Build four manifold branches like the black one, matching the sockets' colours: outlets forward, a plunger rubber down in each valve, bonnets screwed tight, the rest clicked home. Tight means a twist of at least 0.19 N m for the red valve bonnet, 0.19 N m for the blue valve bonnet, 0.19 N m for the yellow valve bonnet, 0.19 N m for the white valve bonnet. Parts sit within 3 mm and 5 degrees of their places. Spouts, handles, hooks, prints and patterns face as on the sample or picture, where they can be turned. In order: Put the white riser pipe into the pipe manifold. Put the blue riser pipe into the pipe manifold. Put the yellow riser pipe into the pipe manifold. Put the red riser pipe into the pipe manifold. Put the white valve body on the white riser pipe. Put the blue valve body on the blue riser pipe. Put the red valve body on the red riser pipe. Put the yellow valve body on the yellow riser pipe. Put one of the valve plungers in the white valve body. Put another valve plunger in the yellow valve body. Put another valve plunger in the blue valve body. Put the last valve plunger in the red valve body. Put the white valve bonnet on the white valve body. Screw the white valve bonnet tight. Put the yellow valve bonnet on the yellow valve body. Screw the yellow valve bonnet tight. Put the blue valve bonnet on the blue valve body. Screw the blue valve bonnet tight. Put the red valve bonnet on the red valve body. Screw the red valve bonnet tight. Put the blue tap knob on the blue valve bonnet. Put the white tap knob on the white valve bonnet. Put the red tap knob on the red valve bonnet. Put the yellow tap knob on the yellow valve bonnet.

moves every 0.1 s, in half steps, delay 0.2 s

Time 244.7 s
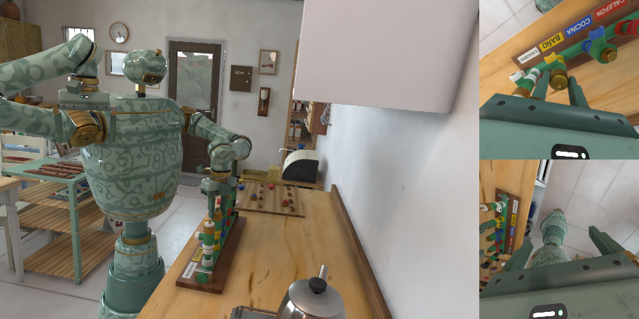C515 R402549441500600500409500458110e342528420 L488613478500600500589500546036e505569547

L504502498499512498500
hold
hold
L504502498500500500517
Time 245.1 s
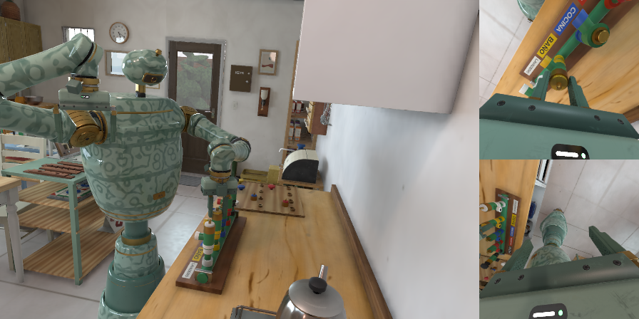C515 R402549441500600500409500458110e342528420 L488613477500600500595500530036e504570547

hold
hold
L498498501
hold
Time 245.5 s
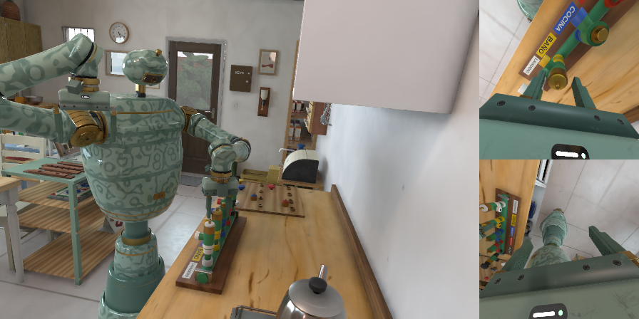C515 R402549441500600500409500458110e342528420 L489614477500600501595500530053e504570547

hold
hold
L500500500
hold
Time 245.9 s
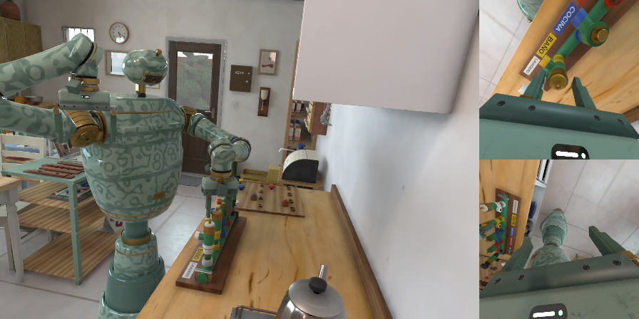C515 R402549441500600500409500458110e342528420 L489614477500600500595500530053e504570547

L498500501500500500494
hold
L500500500500500500494
hold
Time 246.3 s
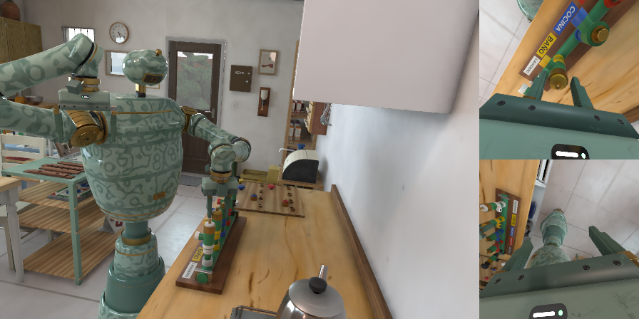C515 R402549441500600500409500458110e342528420 L489614477500600500595500530047e504570547

L501498502500500500494
L499498503
L503498503499500498494
hold
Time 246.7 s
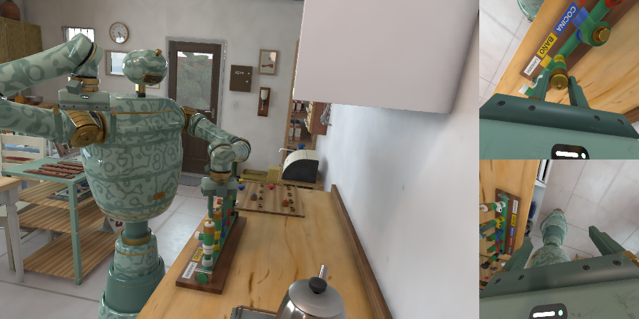C515 R402549441500600500409500458110e342528420 L488614477500600500595500530036e504570547

L503498501500516500500
L503498501500544500500
L502498504499566498500
L503500503499572498500
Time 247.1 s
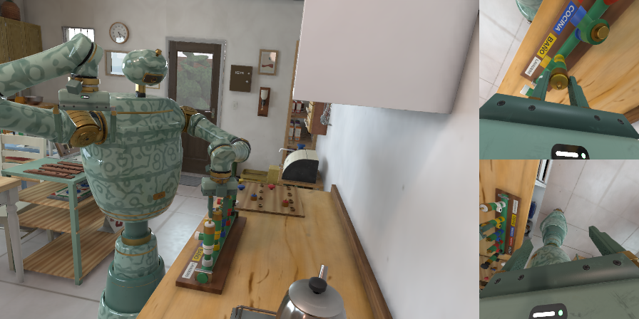C515 R402549441500600500409500458110e342528420 L488614477500600500599500516036e504571546

L503500503500558500500
L503500503500528500500
hold
hold
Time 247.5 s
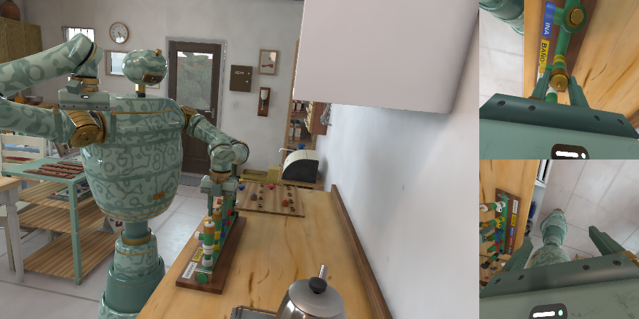C515 R402549441500600500409500458110e342528420 L488614477500600500598500481036e503573547

hold
L503500501501506497517
hold
L503500501
hold
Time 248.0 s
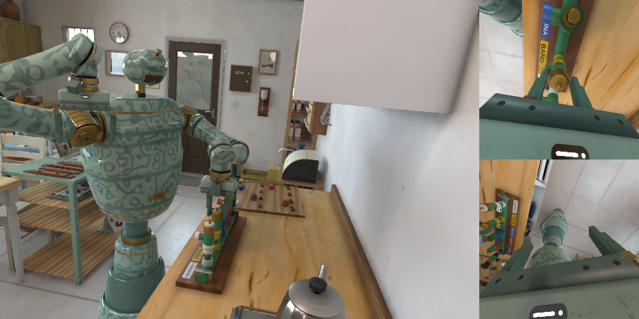C515 R402549441500600500409500458110e342528420 L489614477501600500598499479053e503573546

hold
hold
hold
L500498500500454500500e504492500
L498498501500406500500
